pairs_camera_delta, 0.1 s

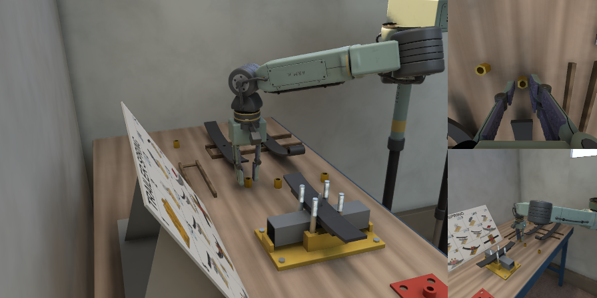R 60 65 1089, 3 92 39, -98 11 -19, 28. Base. Camera 515, -3 -92 -39

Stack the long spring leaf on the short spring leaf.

position x=+0 y=+0 z=+0 grip=+3 | base forward=+0 left=+0 turn_left=+0.0
